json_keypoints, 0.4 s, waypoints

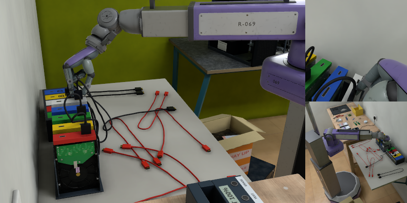R 608 -368 186, 14 35 -93, 95 -31 3, 0, tips 17 35 120, 16 67 123, 7 33 70, -8 29 64, -17 31 57. Base. Camera 971 518 604, -52 -74 -43, -82 57 2
{"arm": {"points": [591.5, -410.4, 297.2, 598.6, -365.2, 185.8, 617.6, -371.3, 186.3], "thumb": [17.1, 35.1, 120.3], "index": [15.7, 66.7, 122.9], "middle": [7.0, 32.5, 69.8], "ring": [-8.1, 28.6, 64.1], "little": [-17.3, 30.7, 56.7]}, "base": [0.0, 0.0, 0.000]}

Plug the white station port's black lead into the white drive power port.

{"arm": {"points": [591.6, -409.6, 288.1, 597.7, -364.5, 176.6, 616.7, -370.7, 176.9], "thumb": [21.4, 72.8, 97.2], "index": [24.2, 20.3, 99.9], "middle": [7.0, 32.4, 69.7], "ring": [-7.8, 28.9, 62.4], "little": [-17.0, 30.9, 57.6]}, "base": [0.0, -0.1, 0.000]}
